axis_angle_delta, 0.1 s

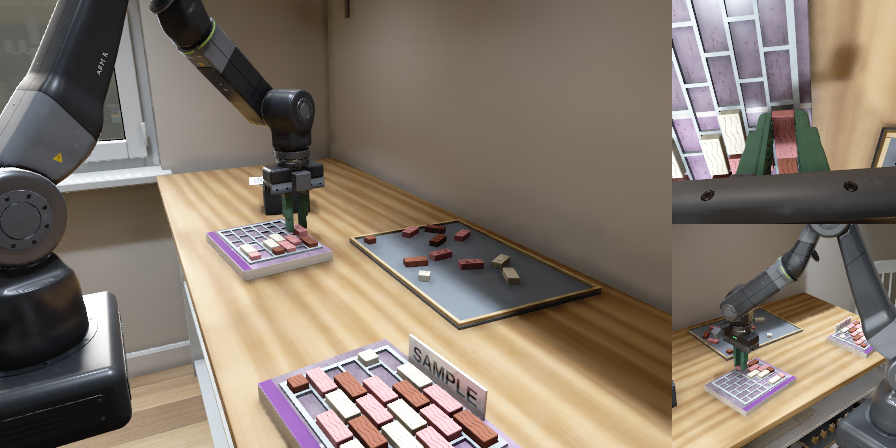R 514 182 49, 0 0 -100, 100 8 0, 17. Base. Camera 191 -702 370, 40 86 -32, 90 -43 -2

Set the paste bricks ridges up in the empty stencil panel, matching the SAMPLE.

position: 0.0 0.0 -0.5; gripper: 0.0
base: 0.0 0.0 0.0
